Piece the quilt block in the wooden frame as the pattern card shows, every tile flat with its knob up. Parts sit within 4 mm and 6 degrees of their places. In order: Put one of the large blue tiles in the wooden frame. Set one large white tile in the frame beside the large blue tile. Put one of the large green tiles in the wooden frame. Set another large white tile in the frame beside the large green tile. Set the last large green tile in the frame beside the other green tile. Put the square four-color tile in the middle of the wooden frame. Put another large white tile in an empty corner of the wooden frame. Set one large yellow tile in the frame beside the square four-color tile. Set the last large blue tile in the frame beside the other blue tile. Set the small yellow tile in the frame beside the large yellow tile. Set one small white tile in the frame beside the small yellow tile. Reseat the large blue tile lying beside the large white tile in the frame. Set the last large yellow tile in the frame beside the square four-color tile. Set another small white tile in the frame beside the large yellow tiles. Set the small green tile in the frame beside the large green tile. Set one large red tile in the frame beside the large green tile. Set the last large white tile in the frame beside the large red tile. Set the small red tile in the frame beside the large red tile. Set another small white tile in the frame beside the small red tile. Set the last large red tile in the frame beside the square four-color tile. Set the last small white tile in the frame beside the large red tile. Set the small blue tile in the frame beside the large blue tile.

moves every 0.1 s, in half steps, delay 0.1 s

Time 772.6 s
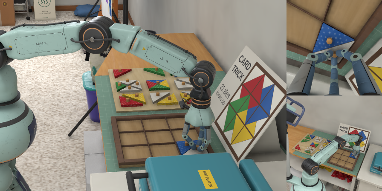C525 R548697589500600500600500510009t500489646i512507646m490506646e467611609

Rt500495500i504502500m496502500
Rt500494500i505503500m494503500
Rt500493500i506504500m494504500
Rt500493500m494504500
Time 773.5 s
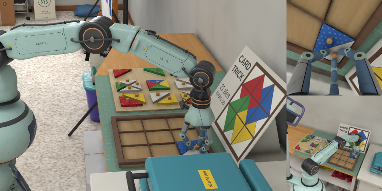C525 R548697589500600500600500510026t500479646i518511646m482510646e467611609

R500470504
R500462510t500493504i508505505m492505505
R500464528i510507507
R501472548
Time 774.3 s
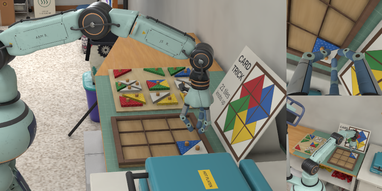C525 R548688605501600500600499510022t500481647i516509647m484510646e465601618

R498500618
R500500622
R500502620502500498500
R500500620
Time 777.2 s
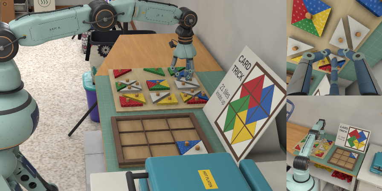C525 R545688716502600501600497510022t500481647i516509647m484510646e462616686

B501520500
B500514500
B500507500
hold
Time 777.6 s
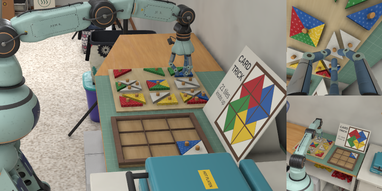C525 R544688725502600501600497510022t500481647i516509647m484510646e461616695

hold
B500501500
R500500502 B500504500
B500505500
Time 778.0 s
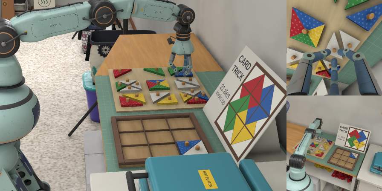C525 R544688725502600501600497510022t500481647i516509647m484510646e461616695

B500506500
B500506500
B501507500
B501508500
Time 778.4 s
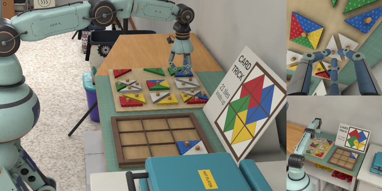C525 R543688728502600501600497510022t500481647i516509647m484510646e461616698

B500508500
B500509500
B500509500
B500510500
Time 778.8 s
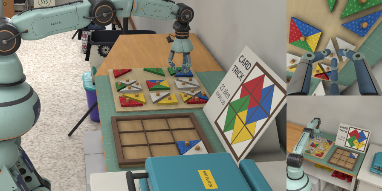C525 R543688731502600501600497510022t500481647i516509647m484510646e460616702

B501510500
B501511500
B500511500
B500511500
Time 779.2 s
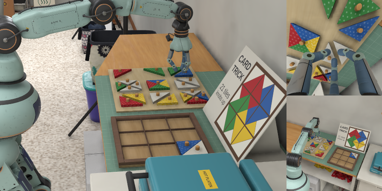C525 R543688736502600501600497510022t500481647i516509647m484510646e460616706

B501510500
B501510500
B500510500
B500510500
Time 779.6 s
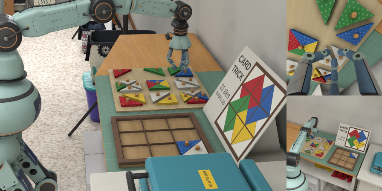C525 R542688740502600501600497510022t500481647i516509647m484510646e459616711

B500510500
B500509500
B500508500
B501507500
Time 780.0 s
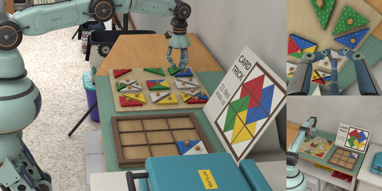C525 R542688745502600501600497510022t500481647i516509647m484510646e459616715

B501506500
B500506500
B500505500
B500504500
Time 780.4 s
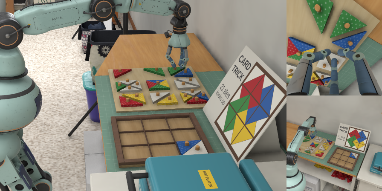C525 R541688748502600501600497510022t500481647i516509647m484510646e458616718

B500503500
hold
hold
hold
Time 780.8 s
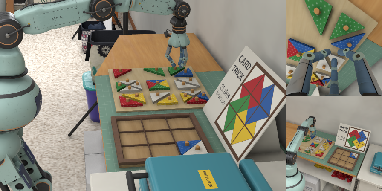C525 R541688749502600501600497510022t500481647i516509647m484510646e458616719

B500501500
hold
B500502500
hold
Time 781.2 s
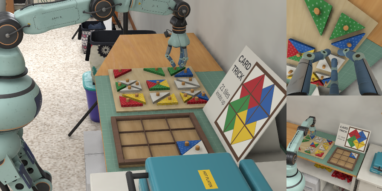C525 R541688749502600501600497510022t500481647i516509647m484510646e458616719

B500502500
B500502500
B500503500
B500503500
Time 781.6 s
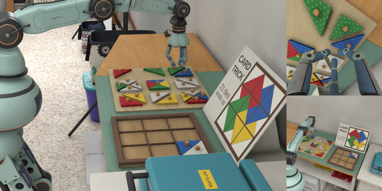C525 R541688750502600501600497510022t500481647i516509647m484510646e458616720

B500503500
B501503500
B501504500
B500504500
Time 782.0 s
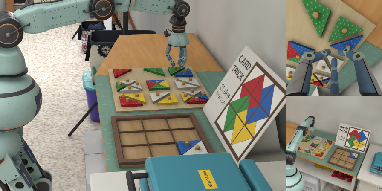C525 R541687751503600501600497510022t500481647i516509647m484510646e458616721

B500504500
B500505500
B500505500
B500505500
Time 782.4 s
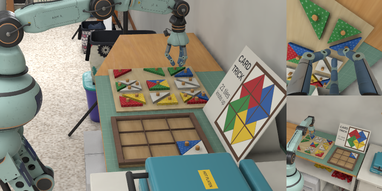C525 R541687753502600501600497510022t500481647i516509647m484510646e458616723

B500505500
B500505500
B500505500
B500505500
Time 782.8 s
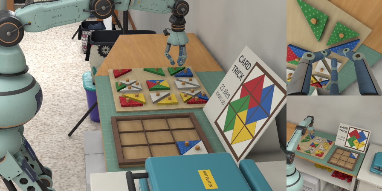C525 R540688755502600501600497510022t500481647i516509647m484510646e458616725

B501505500
B501506500
B500506500
B500505500
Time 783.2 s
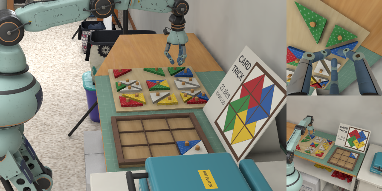C525 R540688758502600501600497510022t500481647i516509647m484510646e457616728

B500505500
B500505500
B500505500
B500505500
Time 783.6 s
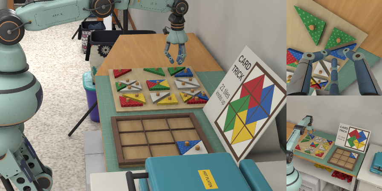C525 R540688760502600501600497510022t500481647i516509647m484510646e457616730

B500505500
B500505500
B501505500
B501505500
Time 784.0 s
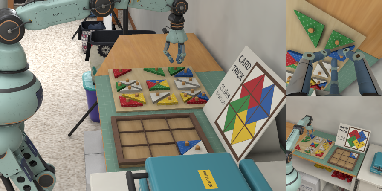C525 R540688762502600501600497510022t500481647i516509647m484510646e457616732

B500504500
B500504500
B500504500
B500503500
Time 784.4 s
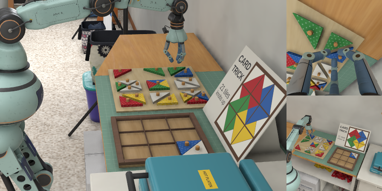C525 R539688764502600501600497510022t500481647i516509647m484510646e457616734

B500503500
B500503500
hold
B500502500
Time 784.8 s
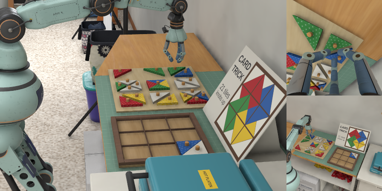C525 R539688765502600501600497510022t500481647i516509647m484510646e456616735

hold
B500502500
hold
hold
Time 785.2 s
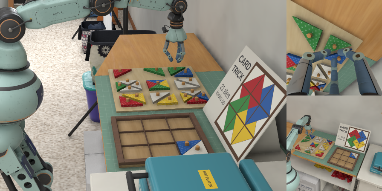C525 R539688766502600501600497510022t500481647i516509647m484510646e456616736

hold
hold
B500501500
hold
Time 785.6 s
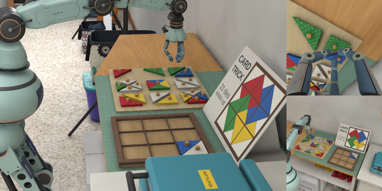C525 R539688766502600501600497510022t500481647i516509647m484510646e456616736

hold
hold
hold
R498512502
